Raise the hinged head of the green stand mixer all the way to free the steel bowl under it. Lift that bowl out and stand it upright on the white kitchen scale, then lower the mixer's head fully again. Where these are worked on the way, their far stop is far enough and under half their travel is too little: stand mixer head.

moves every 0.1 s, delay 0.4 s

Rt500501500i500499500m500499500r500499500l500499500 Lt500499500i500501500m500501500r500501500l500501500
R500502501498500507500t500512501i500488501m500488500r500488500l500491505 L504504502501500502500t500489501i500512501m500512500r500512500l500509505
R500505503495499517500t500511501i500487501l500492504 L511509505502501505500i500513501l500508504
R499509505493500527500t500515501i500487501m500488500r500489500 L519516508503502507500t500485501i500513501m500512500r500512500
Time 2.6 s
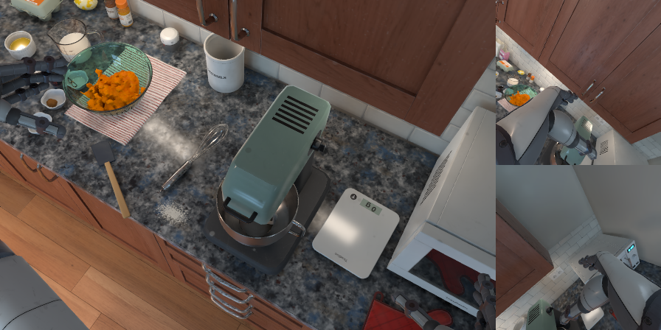C562 R564655285481539590598504519096t515488623i521606624m504606625r487607622l472604602e551698209 L436630344593533517520495402096t515512623i521394624m504394625r487393622l472396602e357669317

R497514506491502536500t500513500i500488500m500488500r500489500l501490504 L524521511504502509500t500487500i500512500m500512500r500512500l501510504
R494519507490503540500t500513500i500488500m500488500r500488500l500487502 L526524512505503510500t500487500i500512500m500512500r500512500l500513502
R493523508489505541500t500512500i500490500m500488500r500488500l500487501 L527525512505503510500t500488500i500510500m500512500r500512500l500513501
R491527509489507541500t500511500i500490500m500488500r500488500l500490500 L527526511506503509500t500489500i500510500m500512500r500512500l500510500
R489530509490508541500t500504500i500498500m500499500r500494500l500498499 L526526510507504508500t500496500i500502500m500501500r500506500l500503499
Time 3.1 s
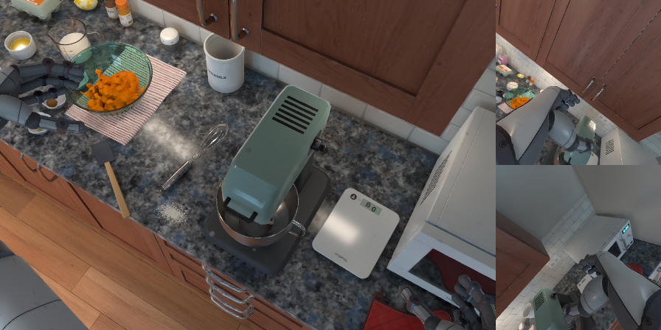C562 R563658287469538587592535518075t515502624i521591626m504593625r488594622l472594607e552692207 L442635347590539517518500402075t515498624i521409626m504407625r487406622l472406607e358668319

R487534510490509541500t501513498i500493499m500497499r500494500l500497500e501507505 L525527509507504508500t501487498i500507499m500503499r500505500l500503500
R485537511490509541500t500499500i500498500m500499500e500517506 L524527508507504508500t500498500i500503500m500503500
R483539512490509540500t500509498i500492499m500494499e498524506 L524528508508504507500t500493499i500507499m500505499r500502500
R481540511490510540500t499497501i500500501m500496500 L524529507508505506500t499503501i500500501m500503500
R479539510490511540500t500507500i500497500m500499500 L523529505508505506500i500499500
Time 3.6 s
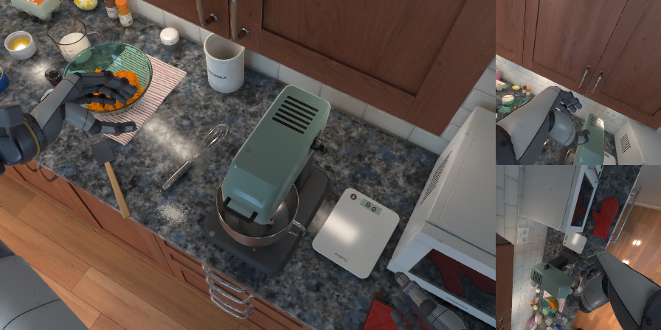C562 R558672291453523585540592497046t515517624i521577626m504579625r488577622l473579609e553682203 L456650353583553516510514402046t515483624i521423626m504421625r488423622l473421609e364670325

R478539510491512540500t500496501i500503500m500500501 L522530504509505506500
R477538509491513539500 L520531503510505506500
R477537507491513539500i500502500 L519533501510505506500t500501500
R477535506491514539500 L518534500510504506500
R478531506491515538500 L517533499510504505500e510514505
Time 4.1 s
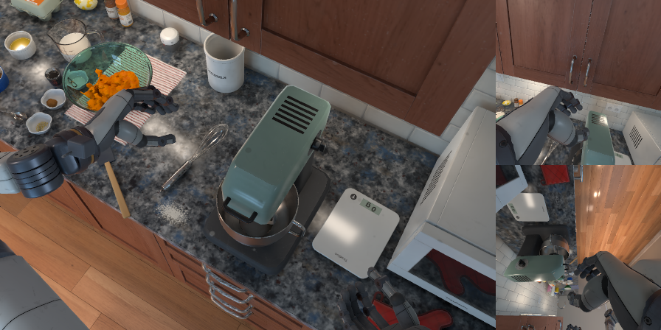C562 R547693298460505591462590479035t515524624i521572626m504575625r488575622l473577609e551695206 L469666356578561517498530404039t515480624i521426626m504425625r488425622l473423609e369674330

R479529506491516538500 L516534497511504505500e509513504
R481527506491517538500 L514535495511503506500
R483525506490518537500 L512535493511503507500
R485523506490518536500 L510535492511503507500
R488522505490519537500 L508536490512503507500
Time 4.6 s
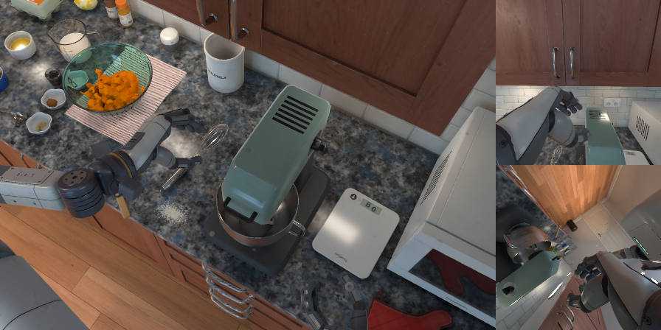C562 R536712302485500599407535486040t515520624i521574625m504575626r488575622l473577609e538714203 L479685356573565523486546413040t515481625i521426625m504425625r488425622l473423609e374681334

R490521505490520537500 L506536487512502507500
R491521505490520537500 L505535485512501507500
R493521506490520536500 L504534483512500507500
R494521506489519536500 L502534481513500508500e511522496
R494520506489518536500 L499532478513499508500e511521495
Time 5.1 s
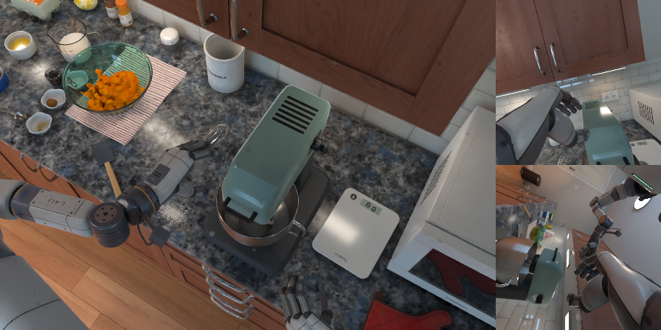C562 R529725305515519597408466521040t515520624i521574625m504575626r488575622l473577609e520725195 L485704352566568533474561426040t515481625i521426625m504425625r488425622l473423609e380692335

R493519507489518537500 L497529475513498507500
R493518508490518536500 L496525473512497506500
R494516507491515531500 L495520475511497505500
R495513505492511524500 L495513480509497504500
R496508503495506515500 L496507488505498503500
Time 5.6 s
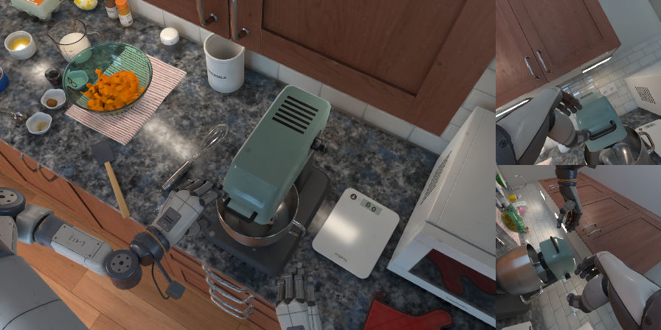C562 R525738308523552582463426557040t515520624i521574625m504575626r488575622l473577609e511725190 L485723341556567549465573441040t515481625i521426625m504425625r488425622l473423609e386705332

R498503501 L499503495
L500500499
hold
Lt500498500i500501500r500501500l500501500
L506502506t500494500i500505500m500504500r500505500l500505500
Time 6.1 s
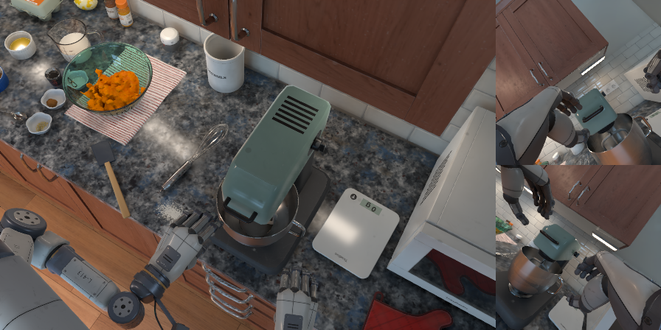C562 R521745310510570570510429570040t515520624i521574625m504575626r488575622l473577609e523721193 L482730331549562562462579452040t515481625i521426625m504425625r488425622l473423609e391716326

L514506514
R500501501499501500500 L521508520t500495500i500505500m500504500r500505500l500505500e514498507
L523509523t500495500i500505500m500504500r500505500l500505500e516497508
R500500500500500500500 L519509519t500496500i500505500m500504500r500505500l500505500
L512509514t500495500i500505500m500504500r500505500l500505500
L507508509t500495500i500505500m500504500r500505500l500505500
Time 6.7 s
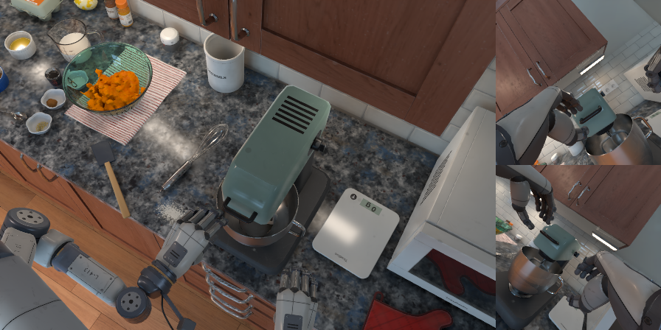C562 R521745310510570570510429570040t515520624i521574625m504575626r488575622l473577609e523721193 L486732335549562562461579452031t515476625i521430625m504429625r488429622l472428609e393716327

L505506506i500505500m500504500r500505500l500505500
L503504504t500495500i500505500m500504500r500505500l500505500
L502503503t500495500i500505500m500504500r500505500l500505500
L502502502t500495500i500506500m500504501r500503500l500505500
L502503502t500495500i500506500m500504501r500499500l500506500
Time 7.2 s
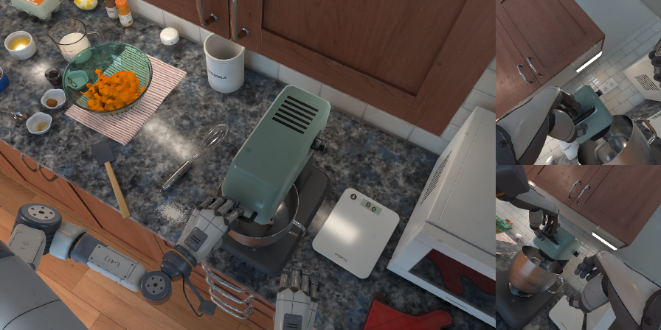C562 R521745310510571570510429570040t515520624i521574625m504575626r488575622l473577609e523721193 L494737343549562562461579452018t515469625i521437625m504434625r488437622l472435609e398716329

Lt500495500i500500499m500505500r500499500l500506500
Lt500495499i500499499m500506499l500505500
Lt500495499m500506499
Lt500499500m500505500
Lm500504500
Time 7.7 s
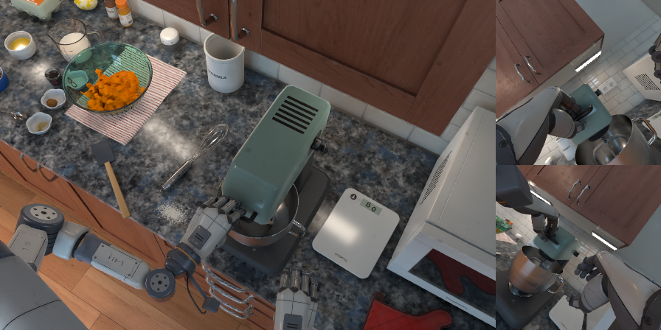C562 R521745310510571570510429570040t515520624i521574625m504575626r488575622l473577609e523721193 L496738345549562562461579452005t515462625i521443626m504441626r488440622l472443609e399716329

L500496502t501492497i500504499m500500499r500502499l501500500
L501489503t502483493i499508497m500502498r500503499
L503478506t502476490i499511496m500503498r500503499
L505468508500501499500t502475489i499508497m500503498r500501500e502486511
L506459511500501499500i500505498r500501500e503481514
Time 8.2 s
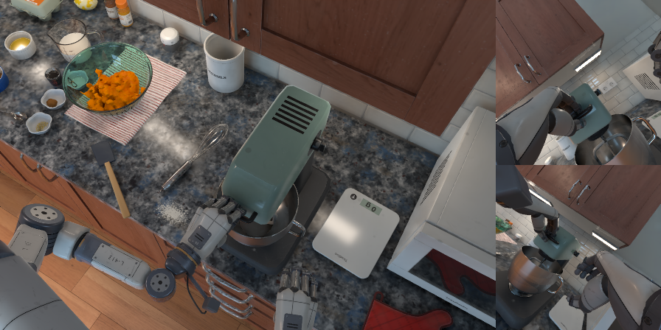C562 R521745310510571570510429570040t515520624i521574625m504575626r488575622l473577609e523721193 L496738345549562562461578452000t515460625i521442625m504448625r488440622l472447610e400716329

L508456515500501500500i500506498e504479514
R499501503500499500500 L510455518499501500500t502478490i500507497e506478514
R497502506499498500500 L512456520499501500500t501479491r500502499l500501499e507477514
R495504511499497500500 L513458522500501500500t501480491e508477513
R493506516498495500500 L514459524500501500500l501501499
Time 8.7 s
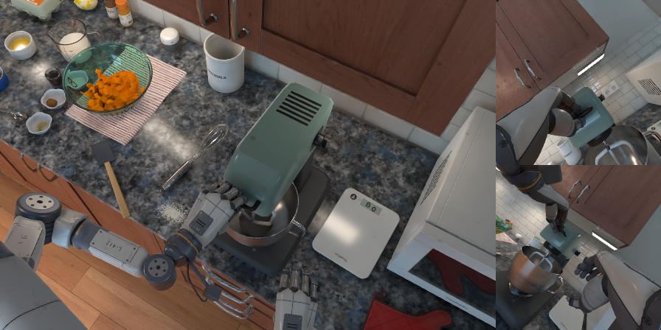C562 R521745310510571570510429570040t515520624i521574625m504575626r488575622l473577609e523721193 L498726348549563560460577451000t516458624i521445624m504449623r488442621l472446610e400711333

R489508520498493500500 L516460526499502500500i500508497l501501500
R487508524497492500500 L517462527t501481492
R485509527497491501500 L517465528500501500500
R485509527497491500500 L518468529500501500500i499508497e513478507
R486508524498492500500 L516473526499502500500
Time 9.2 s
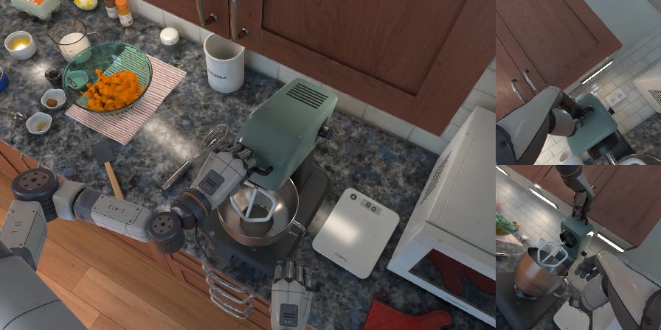C562 R518747316506572569505431572040t515520624i521574625m504575626r488575622l473577609e527722198 L504705359549565558458576450000t516457623i521445624m504450623r488443621l472447609e404700340

R489507521498494500500 L513478522t501482492
R491505516498495501500 L510484516
R493503511499496501500 L507487510i499509496
R495502506500497500500 L503491504500501500500t500484493i499510496
Lt501482492i500508497
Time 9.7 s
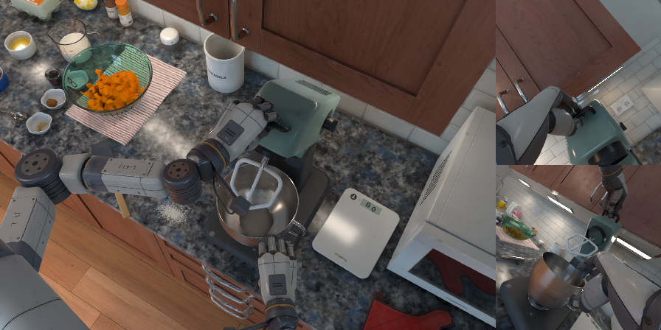C562 R509752330495575565493434575040t515520624i521574625m504575626r488575622l473577609e536723215 L513690374550567555455574450000t516456623i521445624m504450623r488444620l473447609e410689343

R500500500500500500500
Li500506498
Rt500501500i500499500m500498500r500498500l500499500
R499506505t500505500i500495500m500494500r500495500l500495500
R497516514r500495500
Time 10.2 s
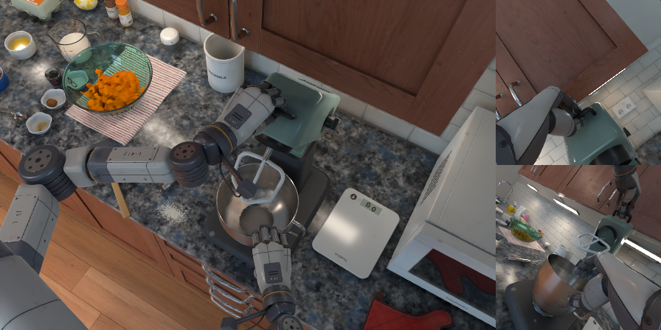C562 R506754334491576564489435576040t515520624i521574625m504575626r488575622l473577609e538723222 L516687378550568554454574450000t515458624i521447624m504450623r488444620l473448609e413686344

R497522518t500505500i500495500m500494500r500495500l500495500
R499523514t500504500i500495500m500494500r500495500l500495500 Li500506497
R501520508t500504500i500495500m500494500r500495500l500495500
R501515504t500504500i500495500m500494500r500494500l500495500
R500509502t500504500i500495500m500494500r500494500l500495500
Rt500504500i500495500m500494500r500494500l500499500
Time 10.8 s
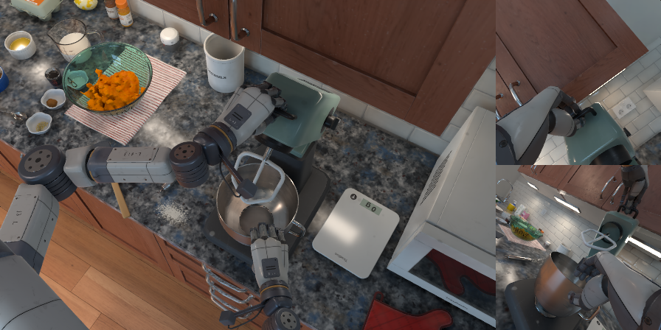C562 R505759339491576564490436576030t515524624i521569625m504569626r488570622l472572609e534727227 L516687378550568554455574450000t515458624i521446624m504450623r488444620l473448609e413686344

R501501500t500504500i500495500m500494500r500494500 Lt500480491
Rt500504500i500494500m500494500r500494500
Rt500505500i500494500m500494500r500494500
Rt499500500i500494500m500494500r500494500
Rt500507498i500496499m500498499r500494500
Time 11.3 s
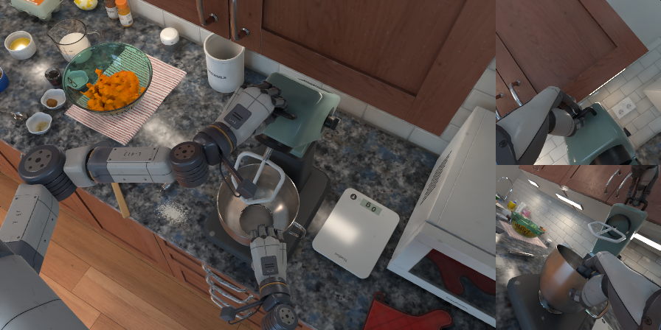C562 R505766342491576564489436576016t515530624i521562626m504560626r488561622l472566609e528731229 L516687378550568554455574450000t516458624i521446624m504450623r488444620l473448609e413686344

Rt501518493i499491496m500497497l500498500
Rt503530488i499487494m500495496r500498499
R500500500t504529488i499487494r501495498l500498500
Rm501494497r501494497l501497499
Ri499488495
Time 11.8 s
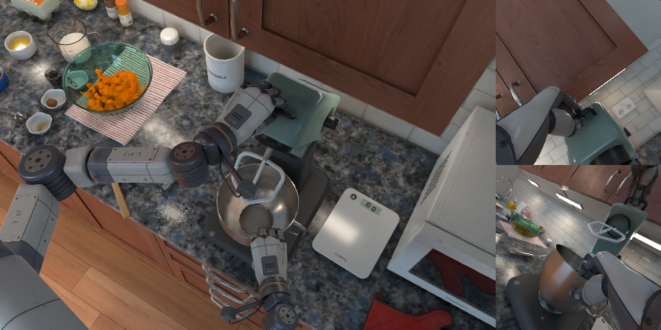C562 R505766342491577564489436576007t515531625i521556626m504551626r487552622l472568609e529730229 L516687378550568554455574450000t515458623i521446624m504450623r488444620l473448609e413686344

Rt503527488l500498500
hold
hold
hold
Rt501523491i500490497m500496498r500497499l500498500
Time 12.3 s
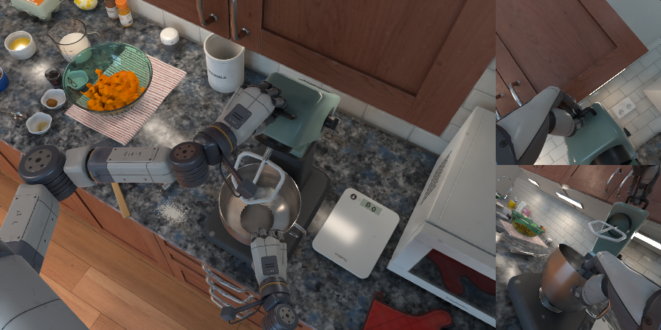C562 R505767342491577563490436576001t516536624i520553624m505550624r488550622l473565609e529730229 L516687378550568554455574450000t515458623i521446624m504450623r488444620l473448609e413686344

R500496500t501518493i500493497m500497498r500498499
Ri500492497
Rl501498500
Rt500519493r501497499
hold
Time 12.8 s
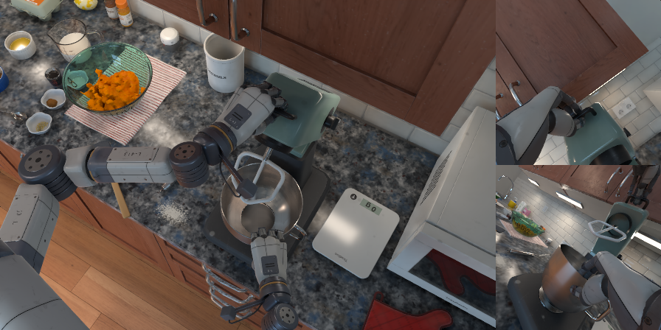C562 R505767342491577563490436576001t516536624i520554625m505550624r487549622l472563609e529730229 L516687378550568554455574450000t515458623i521446624m504450623r488444620l473448609e413686344

R500497499
R501492499
R503486498501501500500
R509481493500504499500t500521492i500490496m500497499r500498499l500498499
R515477487501507499500t500524490i500487495m500497498
R525482480500511498500t501527489i500485494m500496498
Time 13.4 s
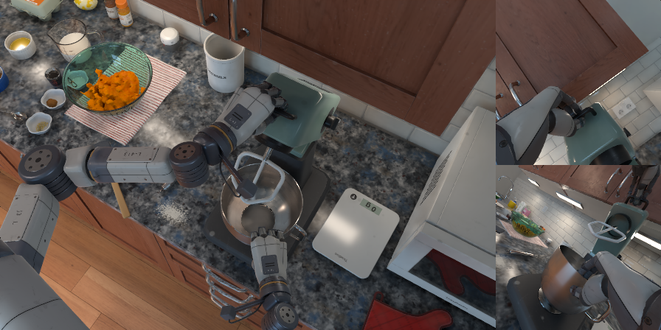C562 R505766342491577563490436576002t516535624i520555625m505550624r488549622l472562610e530730229 L516687378550568554455574450000t515458623i521447624m504450623r488444620l473448609e413686344

R535490476499514498500t501528487e504493474
R543495481499514498500t501528488
R546496491500514498500i498488495m500496498
R548497501501513498500
R549498507501512498500
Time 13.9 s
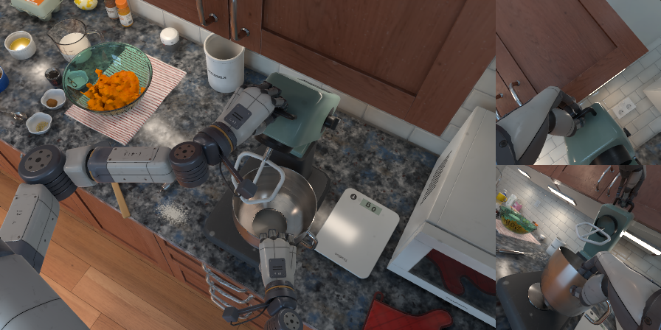C562 R512758337499579561497439579002t516535624i521555625m505550624r487548622l472562609e535725223 L516687378550568554455574450000t515458623i521447624m504450623r488444620l473448609e413686344

R548499512502511499500
R545503513502510499500t500527488i500486494l501499500
R537509511502509499500
R528514508502507499500
R516516505
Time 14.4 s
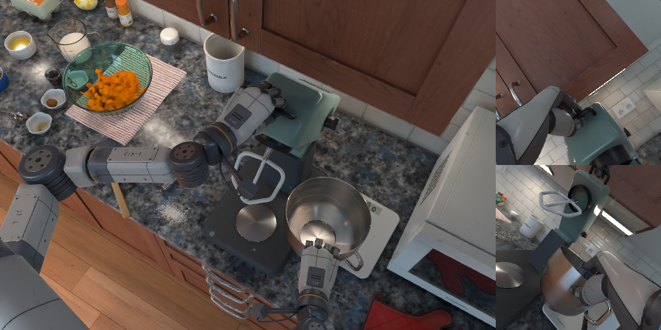C562 R538758333515581557516441579002t516536624i520555625m504550624r487548622l472562609e538722219 L516687378550568554455574450000t515458623i521447624m504450623r488444620l473448609e413686344

R507513502501501499500
R501507500
hold
R500497500502500498500i500487495r501497498
hold
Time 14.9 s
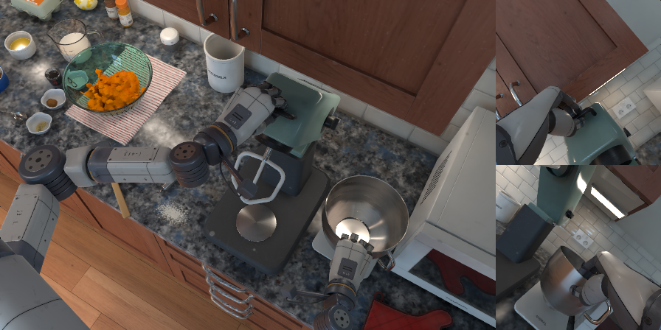C562 R556764339523581554527441576001t516536624i521555624m504550624r487549622l472562609e535725227 L516687378550568554455574450000t515458623i521447624m504450623r488444620l473448609e413686344

hold
R499498499502500499500t499527488i498488496r501496498
hold
R499499500502500497500
R499501501502500496500i500485494l500498500
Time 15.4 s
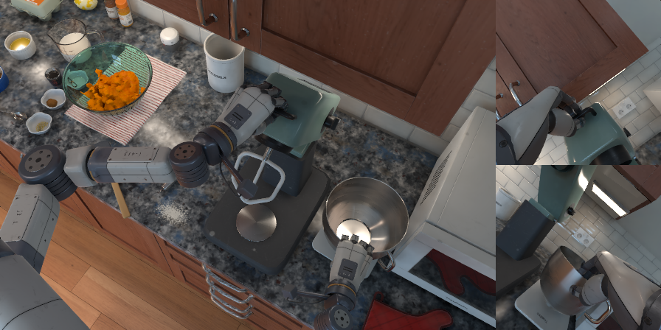C562 R557766339524581554527441576001t516536624i522555624m504550624r488549622l473562609e534727228 L516687378550568554455574450000t515458623i521447624m504450623r488444620l473448609e413686344

R498503500502500496500
R499504499
R499503499502500498500i498487495
R499503500
R500503500
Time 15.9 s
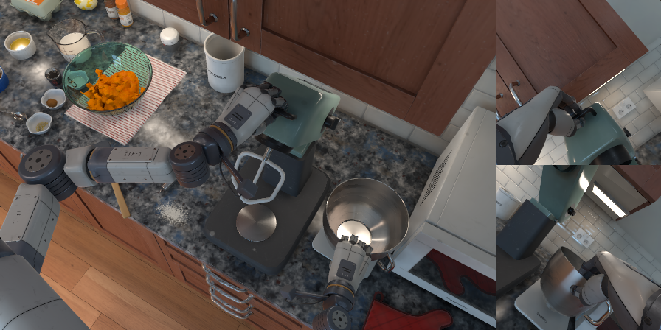C562 R557767339525580555526440576002t516536624i521557625m504550624r488548621l472562609e532728228 L516687378550568554455574450000t515458623i521447624m504450623r488444620l473448609e413686344

R500503500l500497499
R499503500
R499503499
R500503499
R500498499 L500498499500500500500
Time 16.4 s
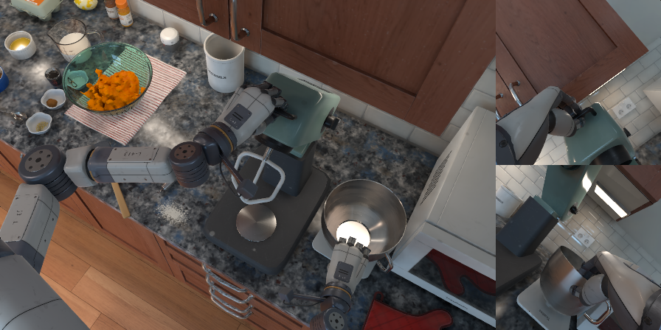C562 R556770339527579555525439575002t516536624i520555625m504550624r488549621l472562610e528731229 L516687378550568554455574450000t515458623i521447624m504450623r488444620l473448609e413686344

hold
hold
hold
hold
hold
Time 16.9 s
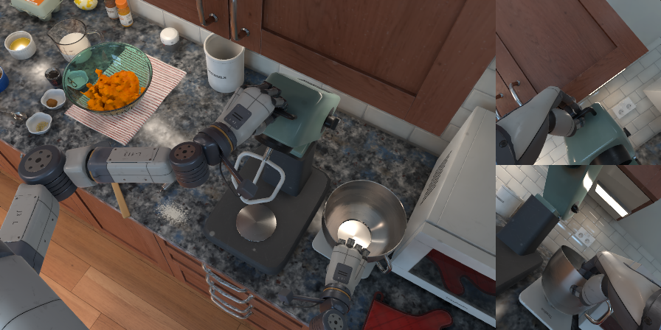C562 R556772339527579555525439575001t516536624i520555625m504550624r488548621l472560609e526732229 L516687378550568554455574450000t515457623i521446624m504450623r488444620l473448609e413687344

R500498501500500500500t499519493i500491497m500497498r500498499l500499500
Rt499506498i500497499m500499499r500499500l500499500
R500497499t500499500i500501500m500501500r500501500l500501500
Rt500497500i500503500m500504500r500504500l500503500
R500497499t500496500i500505500m500507501r500506500l501504500
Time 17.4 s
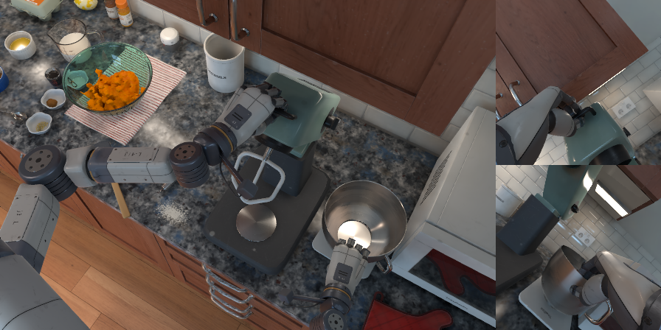C562 R556772339527579555525439575001t516536624i520555625m504550624r488548621l472560609e526732229 L516687378550568554455573450000t515457623i521446624m504450623r488444620l473448609e413687344

R499497499t499483500i500515500m500518501r500521500l499515500
R498494497t499478499i500517500m500521501r500525501l500512501
R496490494t499486500i500515500r500520500l500512500 L499497499
R493484488501501500500t499496500m500511500l500507500 L496499494501500499500
R489480481503502500500r500504500 L493502488502499499500
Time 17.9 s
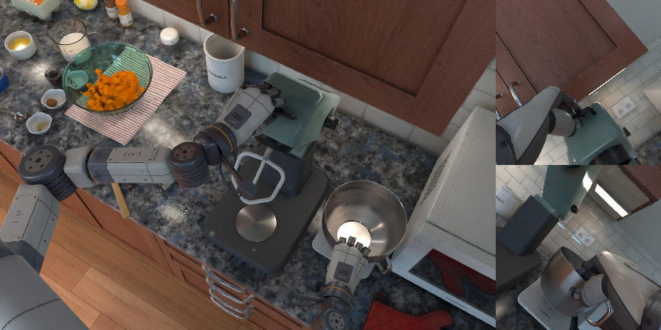C562 R556771339527579555525439575009t516532624i521558625m504553624r488551621l473563609e527731229 L516687378550568554455573450000t515457623i521446624m504450623r488444620l473448609e413687344

R483477473505504500500t500503500 L489508479t500484493i499510497
R479476466506505500500 L484515471501500499500i499512496
R478479464506505500500t500501500e478503464 L481524466501499499500t500486494i499513495
R481484468506505500500e474503469 L480529464
R485489475505504500500e474503476 L481533466501499500500
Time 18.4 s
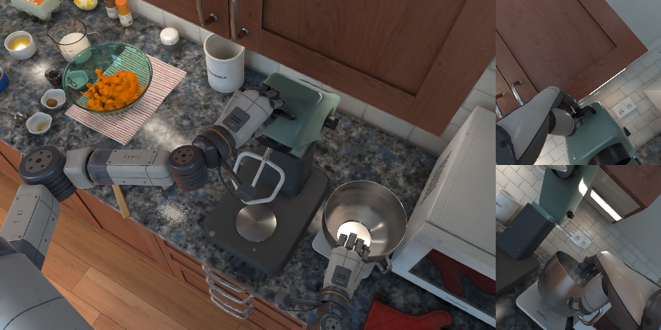C562 R554764334528578556526438574046t515515624i521577625m504576625r488576622l472579609e529730221 L515688377550567556456575450000t515454622i521443625m504449623r488444620l472447609e412688344

R489493481503503500500e478502483 L481537468501499499500e487522490
R494496489502502500500e487501491 L483540470i499511496r500501500l502502499e489523489
Re496500498 L485542473500499500500e490524487
L486545475500499500500i499510496l503502499e491524486
L487547478500499500500e492523485
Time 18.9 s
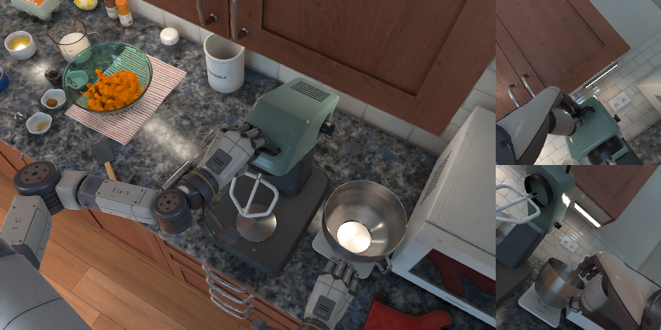C562 R544754318533572561533430564045t515517624i521577625m504577625r488577622l472580609e516731204 L506701363550564558458577451000t515455623i521444624m504449623r488443621l472447609e406698341

L489546482500499500500r500503499e494521485
L491543486500499499500e497518487
L494537489l504501499
L495530492499499500500i500508497l505501499
L497521495l506501499
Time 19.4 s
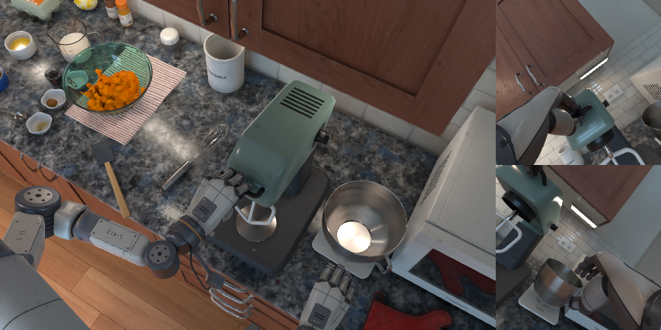C562 R543753315534571562534429562045t515517624i521577625m504577625r488577622l472580609e513732202 L499722350549562561460579452000t515455623i520445624m504449623r488442621l471447609e401710334

L498512497l506501499
L498505498t500485493l506500499
Ll507500499
L499504499t500486494
Lr500504498l508500499
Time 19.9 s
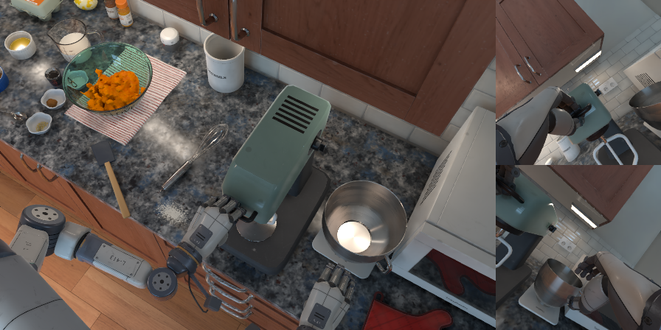C562 R543753315534571562534429562045t515517624i521577625m504577625r488577622l472580609e513732202 L496739346549561563462579453000t515455623i521446624m504449623r488442621l470446609e400717328

Lt500487495l508499499
Ll508498499
R499501501 Ll508497499
R499502501 Lt503482492m500503499r500503499l508496500
Lr500502499l509495500
Ll509495500
Ll509495500
Lr499503499l508494500
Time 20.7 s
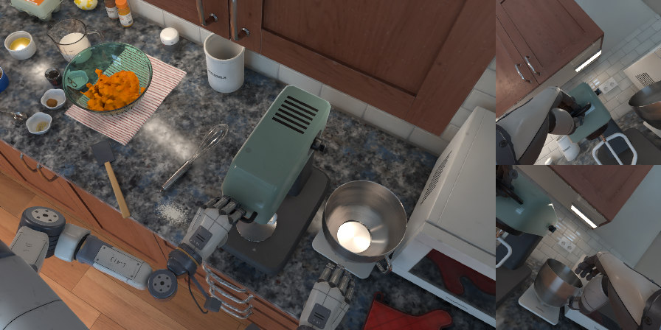C562 R543753315534571562534429562045t515517624i521577625m504577625r488577622l472580609e513732202 L496740345549560563462580453000t515454623i521445624m504449623r488441621l470443608e400718328

L500502499t501492496i499505498m500502499r499502499l503498500
L500499498t500501500i500501500m500500501r500501500l500501500
L499497498t500503500i500498500m500498500r500498500l501499500
L498496498t500504500i500496500m500495500r500496500l501497501
L497495497t500513501i500490500m500491500r500492500l502489501
L497494497t500525502i500480500m499479502r500476500l501478502
L496493496t500528501i500479500m500480501r500479500l501482501
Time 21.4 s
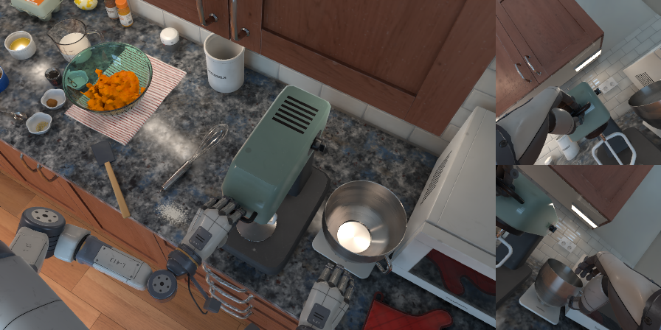C562 R543754315534571562534429562045t515517624i521577625m504577625r488577622l472580609e513732202 L496740345549561562462579452000t515453623i521443625m503449624r488439621l470440608e400718328

L494492494t500518500i500490500m501484500r499489500l501489500
L491490490i500499500m501493500l501500499
L487490483t500501500r499505500l501501499e493498499
L483488477i500502500r500506500e491499498
L479485473e489501495
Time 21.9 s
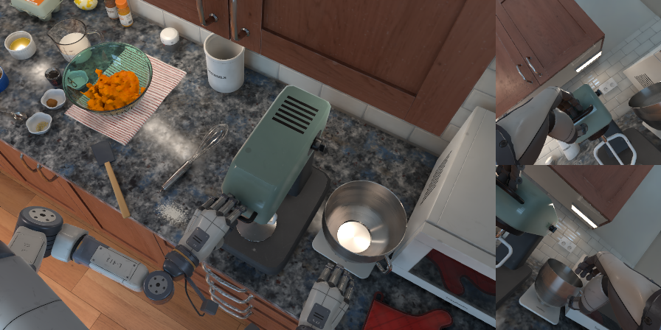C562 R543754315534571562534429562045t515517624i521577625m504577625r488577622l472580609e513732202 L495738343549561562462579452034t515476625i521424625m503430625r488421621l471421610e398717328

L479486473e490503494
L482488478
L489492485
hold
L500500499
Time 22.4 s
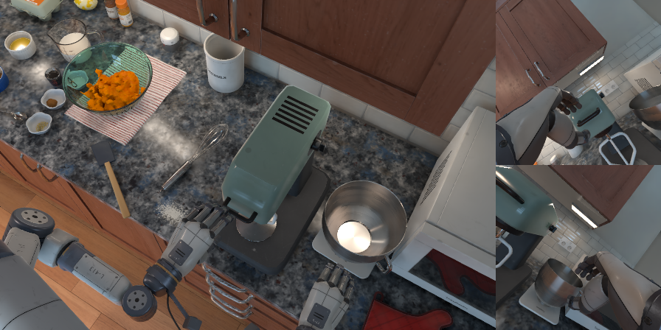C562 R543754315534571562534429562045t515517624i521577625m504577625r488577622l472580609e513732202 L486731333549561562462579452045t515483624i521423625m504423625r487422621l472421609e394717327

hold
L500500500
hold
hold
hold
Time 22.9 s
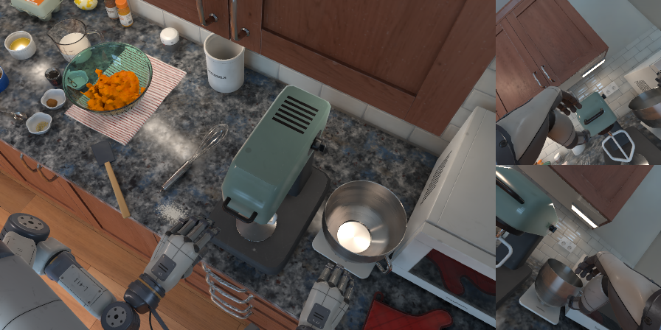C562 R543754315534571562534429562045t515517624i521577625m504577625r488577622l472580609e513732202 L481727327549561562462579452045t515483624i521423625m504423625r488423621l472421609e392718325

hold
hold
hold
hold
hold
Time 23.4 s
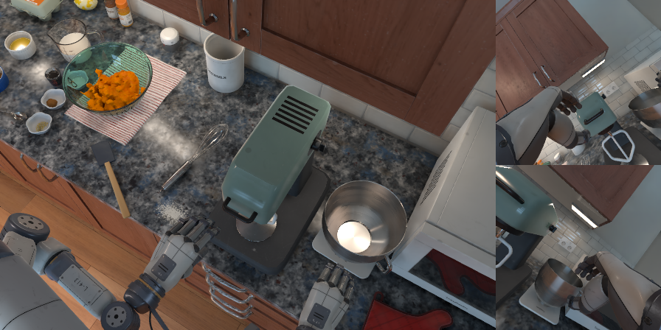C562 R543754315534571562534429562045t515517624i521577625m504577625r488577622l472580609e513732202 L481727327549561562462579452045t515483624i521423625m504423625r488423621l472421609e392718325

hold
hold
hold
hold
hold
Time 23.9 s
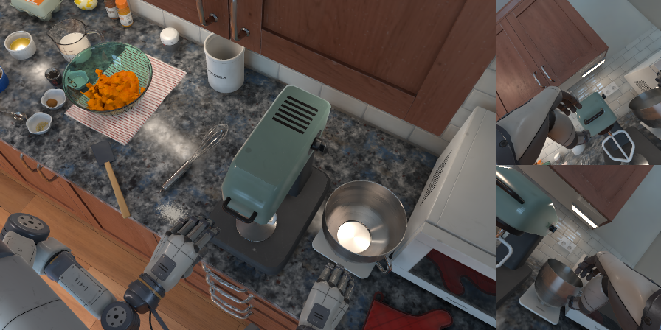C562 R543754315534571562534429562045t515517624i521577625m504577625r488577622l472580609e513732202 L481727327549561562462579452045t515483624i521423625m504423625r488423621l472421609e392718325

done
